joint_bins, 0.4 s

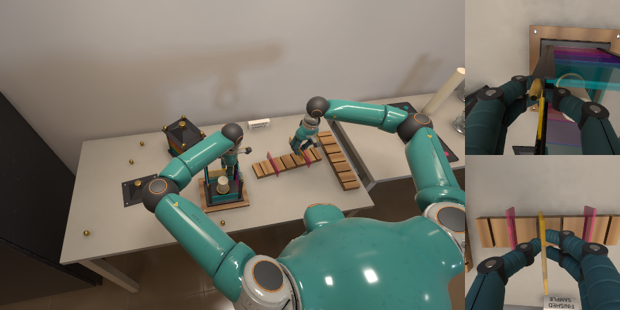R joints 89 49 -74 91 -88 87 144, 493 -134 132, -1 1 -100, -9 100 1, 0, tips 0 -7 145, 12 8 146, -12 9 146. L joints 82 54 -71 97 -98 85 -125, 497 176 105, 9 3 -100, -99 9 -9, 0, tips 0 8 145, 12 -8 146, -12 -8 146. Torso joints 483. Base. Camera -37 334 953, 56 -19 -80, -28 -96 3

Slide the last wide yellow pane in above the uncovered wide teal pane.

141 108 133 135 137 139 109 0 128 128 128 128 128 128 128 128 128 133 129 131 128 133 133 128 17 128 139 131 128 118 130 128 118 131 128 128 128 128
